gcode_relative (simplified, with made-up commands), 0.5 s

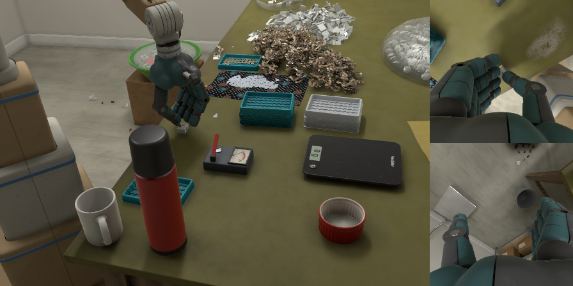R 662 -241 967, 0 0 -100, 0 100 0, 156, tips 0 -96 181, 43 93 184, 14 93 184, -14 93 184, -43 93 184. L 275 411 798, 0 3 -100, 12 -99 -3, 3, tips 0 16 180, 43 -13 183, 14 -13 183, -14 -13 183, -43 -13 183. Camera 1270 36 1413, -75 35 -56, 47 88 -7

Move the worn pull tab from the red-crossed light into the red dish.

T2 G91 G1 X0.2 Y-3.6 Z-6.3 A-0.1 B0.1 C-1.3 S3.8
